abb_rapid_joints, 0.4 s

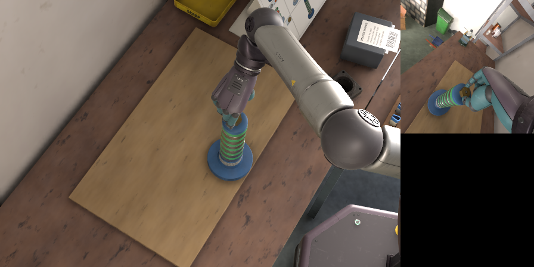R joints -13 56 -62 87 -100 -94 49, 543 -99 265, 0 0 -100, 36 93 0, 9, tips 10 30 123, 15 64 124, 6 43 66, -10 40 59, -21 40 53. Torso joints 785. Camera 515 514 1500, 7 -41 -91, -98 -20 1
MoveAbsJ [-13.0,56.0,-62.3,86.8,-99.5,-93.5,48.6], vmax, fine, tool0;
g_MoveTo 8.5;
Set_thumb [10.1,30.3,123.3];
Set_index [15.2,64.3,124.0];
Set_middle [6.3,43.4,66.0];
Set_ring [-9.6,40.0,59.0];
Set_little [-21.2,39.9,53.3];
Set_torso [785.0];

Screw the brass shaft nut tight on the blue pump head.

MoveAbsJ [-18.2,53.2,-65.3,96.6,-92.4,-82.4,60.8], vmax, fine, tool0;
g_MoveTo 0.0;
Set_thumb [21.2,61.4,109.2];
Set_index [20.6,36.3,112.1];
Set_middle [6.4,44.5,62.9];
Set_ring [-10.1,41.3,56.7];
Set_little [-21.2,40.8,51.6];
